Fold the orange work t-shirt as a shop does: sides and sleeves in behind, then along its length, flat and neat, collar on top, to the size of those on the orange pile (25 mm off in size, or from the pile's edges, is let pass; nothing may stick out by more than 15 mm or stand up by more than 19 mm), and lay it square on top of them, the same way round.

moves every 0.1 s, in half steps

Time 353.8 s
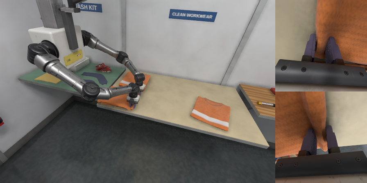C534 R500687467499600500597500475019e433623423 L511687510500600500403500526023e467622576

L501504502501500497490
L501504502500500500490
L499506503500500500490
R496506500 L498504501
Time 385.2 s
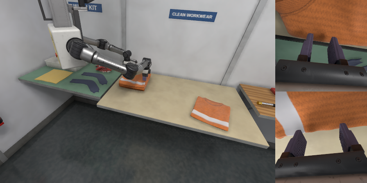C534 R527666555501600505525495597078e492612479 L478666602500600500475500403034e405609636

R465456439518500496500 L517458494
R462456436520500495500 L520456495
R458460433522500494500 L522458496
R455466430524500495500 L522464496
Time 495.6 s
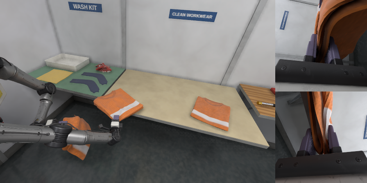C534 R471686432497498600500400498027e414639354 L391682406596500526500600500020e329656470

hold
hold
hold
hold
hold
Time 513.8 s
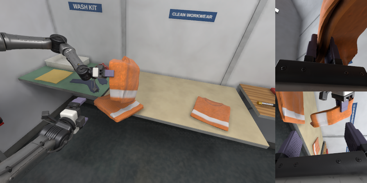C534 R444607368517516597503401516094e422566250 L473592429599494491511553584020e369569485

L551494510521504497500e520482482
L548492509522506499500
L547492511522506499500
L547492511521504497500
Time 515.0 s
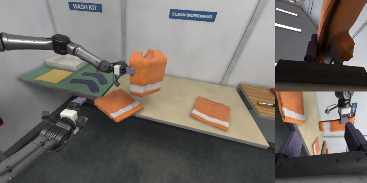C534 R444607368517516597503401516094e422566250 L502588435597498478522514597020e382566469

L530494508514502498500e518498472
L529496506513502499500
L529494506513502499500
L526496504510502498500
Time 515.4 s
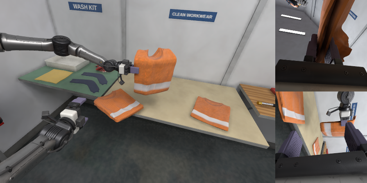C534 R444607368517516597503401516094e422566250 L509587437597500476524504597020e386566463

L520496504508502498500
hold
hold
hold
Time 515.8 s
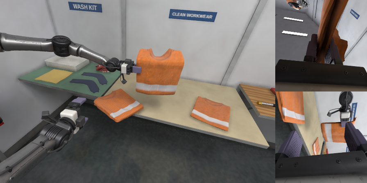C534 R444607368517516597503401516094e422566250 L511587437597500475525500597020e388565460

hold
hold
L498500501 B501501499
hold
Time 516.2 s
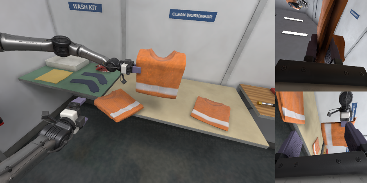C534 R444607368517516597503401516094e422566250 L511587437597500475525500597020e388565460

L498498501 B501501499
L496498502 B501501499
B502502498
L496500500499498498500 B502502497
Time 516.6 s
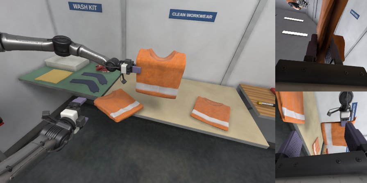C534 R444607368517516597503401516094e422566250 L511587437597500475525500597020e388565461

L496498500 B502503497
L494500501 B502503497
L492498502 B503503497
L495498503501498497500 B504504496
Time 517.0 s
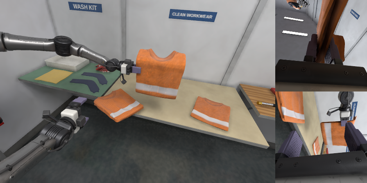C534 R445607368518516597503401516094e421566251 L511587437597500475525500597020e389566464

L495498503e492508510 B504505495
L492498502500498500500e492508512 B503505495
L489500501 B504505495
L489500501499498498500 B505505495
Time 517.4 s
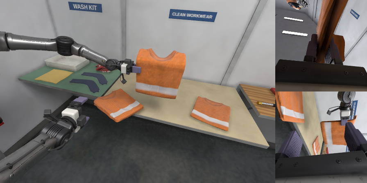C534 R445607369519516597503401516094e420566252 L511587437597500475525500597020e389567469

L492496502 B505506494
L490498502500498500500 B504506494
L487500501500496500500 B505506493
L487498501 B506507493
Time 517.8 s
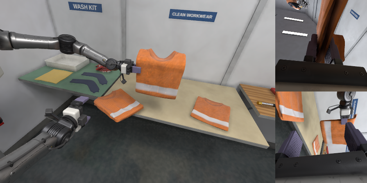C534 R446607370521516596504401516094e419566253 L511587437597500475525500597020e391565473

L490498502499498498500 B506508493
L486500504499496498500 B506508493
L486500502 B506508492
L487498501502498499500 B506508491
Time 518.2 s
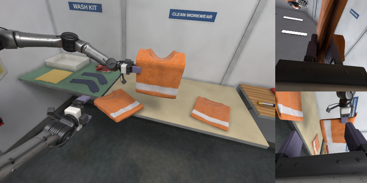C534 R448607371523516596504401516094e417566255 L511587438597500475525501597020e394563478

L488498503502496499500 B506509491
L487498501 B507510491
L485500500499496498500 B507510491
L486498502499496498500 B507510491
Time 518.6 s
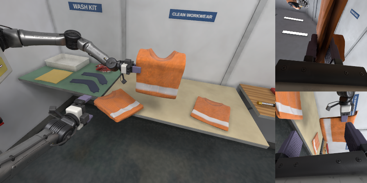C534 R449607373526516595504401516094e415566257 L511587438597500475525500597020e397561484

L484500503500496500500 B507510490
L486498502500496500500 B507511490
L486498502499496498500 B507511490
L486500502499496498500 B508511489
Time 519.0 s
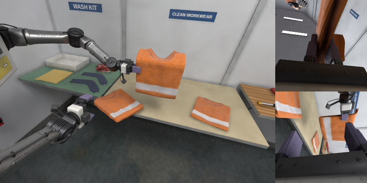C534 R450607375529516594505401515094e413566260 L511587438597500475525500597020e400559489

L485498500500496500500 B508512489
L485496500502496499500 B508513489
L485500505502494499500 B508512489
L486500502499494498500 B508512488
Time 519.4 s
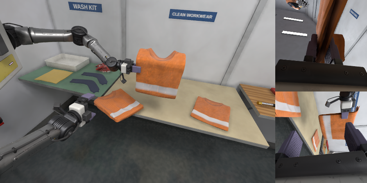C534 R452607377532516593505401515094e411566263 L511587439597500476524500597020e405557495

L486498498499496498500 B507513488
L483500501499496498500 B507514488
L482500504499496498500 B508514488
L486498502500494500500 B509514488
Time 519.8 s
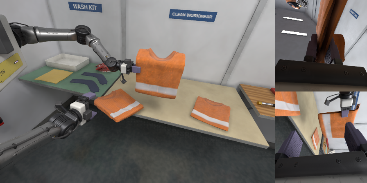C534 R453607378536516592506401515094e408566267 L510587439597500476524500597020e409556500

L487496500500494500500 B508514488
L485498500499496498500 B507515488
L483502501499496498500 B508515487
L485502500500494500500 B508515487
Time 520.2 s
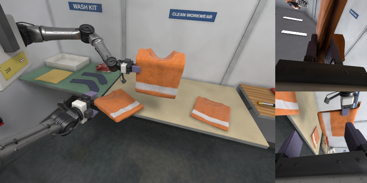C534 R454607381539516591507401515094e405566271 L510587439597500476524501597020e415555506

L489498501502494499500 B507515487
L485500500501494497500 B508515487
L485500500499494498500 B508516487
L489498501 B507516487
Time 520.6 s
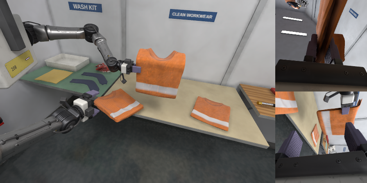C534 R455607383543516589507401515094e401566276 L511587439597500476524500597020e421554510

L486498502500496500500 B507516487
L487500500500494500500 B507516487
L488498499499494498500 B507516487
L487498500499494498500 B507516487
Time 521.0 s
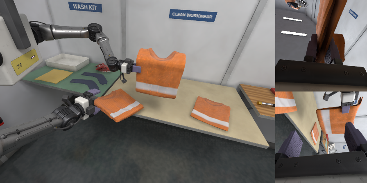C534 R456607386546516587508401514094e398566280 L511587440597500476524500597020e426554514

L487498500499494498500e501490497 B506516486
L488498499501494497500e501492497 B506516486
L488500499502494499500 B507516487
L491500500500494500500 B506517487
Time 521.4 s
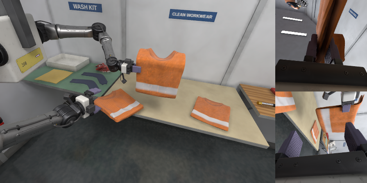C534 R457607388550516585508401514094e394566285 L511587440597500477523500597020e433553517

L489496501499496498500 B505517487
L487502500499496498500 B506516487
L490500498499494498500 B506516487
L492496497499494498500 B505517487
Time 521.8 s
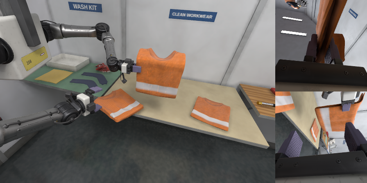C534 R457607391553516583509401514094e391566291 L511587440597500477523500597020e438553520

L489500501500494500500 B505517487
L491500500 B505516487
L494498496499496498500 B505516487
L492498497499494498500 B504516488
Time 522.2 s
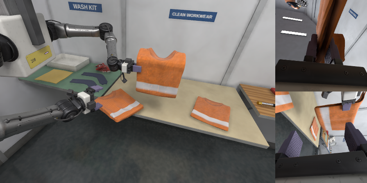C534 R458607393556516581509401513094e387566296 L512587441597500476524500597020e444554523

L491500500502494499500 B504515488
L491500500502496499500 B504515488
L495498498499496498500 B504515488
L493500499499494498500 B504515488
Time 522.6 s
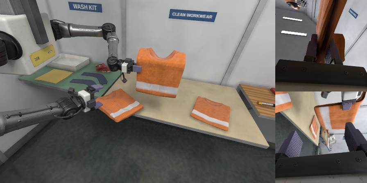C534 R458607395559516579510401513094e384566301 L511587441597500476524500597020e449554525

L496500500499494498500 B503515488
L495498498500496500500 B503515488
L494500501500496500500 B503515489
L496498500499496498500 B503514489
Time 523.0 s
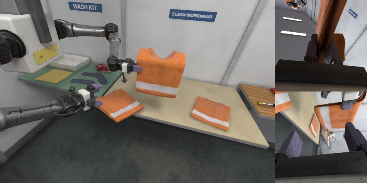C534 R458607398562516577510401513094e380566306 L512587441597500477523500597020e454554526

L495500498499496498500 B503514489
L497500497499496498500 B502513490
L496500500502496499500 B502513490
L496500500502496499500 B503513490
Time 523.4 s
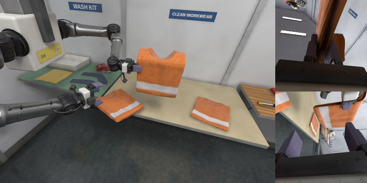C534 R457607401565516575511401512094e377566311 L512587442597500477523500597020e458555527

L497498497499496498500 B502513490
L499498498499496498500 B501512491
L496500500500496500500 B502511491
L497498499500496500500 B502511491
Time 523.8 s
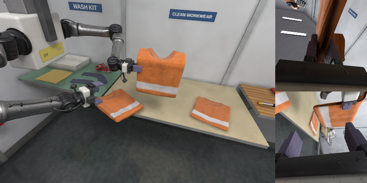C534 R457607402566516573511401512094e374566315 L512587442597500477523500597020e461555528

L499498498499496498500 B501511491
L497500499499496498500 B501511492
L497500499 B501510492
L499498498499498498500 B501510492
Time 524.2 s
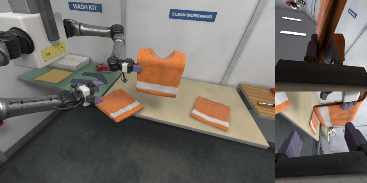C534 R457607404569516571511401512094e372566319 L512587442597500477523500597020e464556528

L499498498500496500500 B501509493
B501509493
L500498500501498497500 B501508494
L498500501501498497500 B501508494
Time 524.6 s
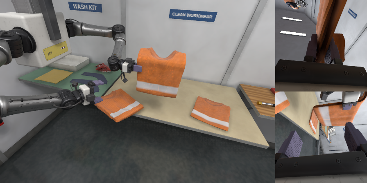C534 R456607406570516569512401511094e370566323 L512587442597500477523500597020e467556529

L497500499499496498500 B501507494
Le500494491 B500507494
L502500499500498500500 B500506495
B501506496
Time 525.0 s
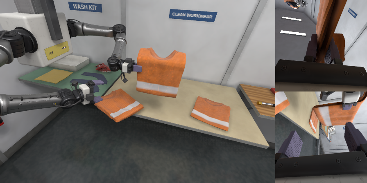C534 R456607407571516568512401511094e368567325 L512587442597500477523500597020e468555528

L502498499499498498500 B501505496
B500505496
L497500499 B500504496
L497500499500498500500 B500504497
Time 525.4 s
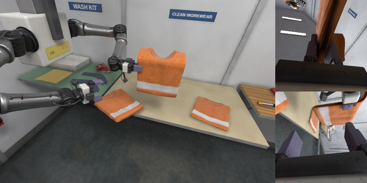C534 R456607408572516567512401511094e366567327 L512587442597500477523500597020e470555528

B500504498
B500503498
B500502498
hold
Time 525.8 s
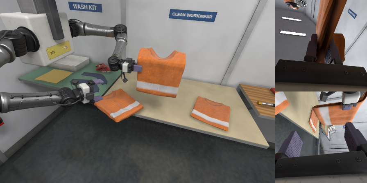C534 R456607408573516567512401511094e366567328 L512587443597500477523500597020e470555529

B500501499
hold
L497500488
L491498467501504497500 B500501499
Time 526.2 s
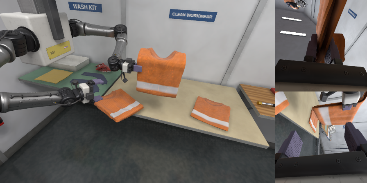C534 R456607409573516567512401511094e366567329 L512587442597500477523500597020e470556528

L492498468 B500501498
L498500490500500500500 B500501497
L501500506 B500501496
L502498510499498498500 B500502494
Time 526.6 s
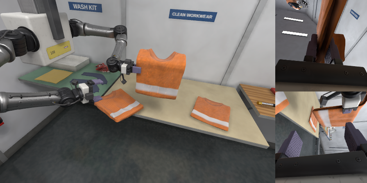C534 R455607408573516566512401511094e364567329 L511587437597501475525500597020e471556524

L503498512 B500503493
L504500514499496498500 B501503492
L505500515 B501503491
L506498513500496500500 B499503490
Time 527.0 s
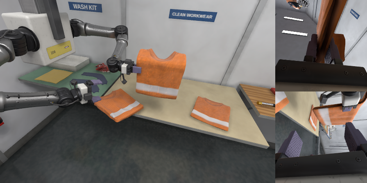C534 R454607407575516564512401511094e361567330 L512587437597500475525500597020e472556525

L503500516502494499500 B499504489
L503500521501494497500 B501505488
L509498520499494498500 B501505486
L510498522500494500500 B499505485
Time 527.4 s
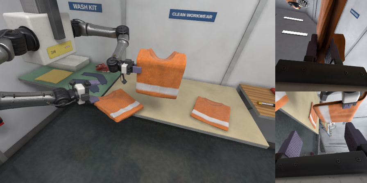C534 R452607405577516561513401510094e356567332 L512587437597500475525500597020e475556524

L504500522500494500500 B499505484
L505500524499494498500 B500506484
L512496525499494498500 B500507483
L510498526499492498500 B500507482
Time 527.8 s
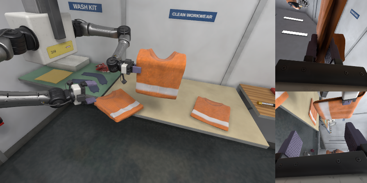C534 R448607403580516558513401509094e349567334 L511587437597500475525500597020e478556524

L508500527499492498500 B500507481
L510500526500492500500 B499507480
L512498530500492500500e502492514 B499508479
L508500532499492498500 B499508479
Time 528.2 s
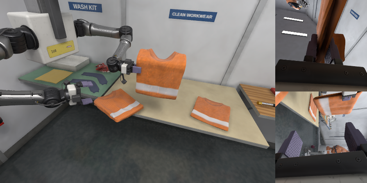C534 R444607400583516553514401509094e341566338 L511587437597500475525500597020e482556523

L512500532501492497500 B499509479
L512502530502490499500 B499509478
L512498532499490498500 B498509477
L512498532499490498500 B498509477
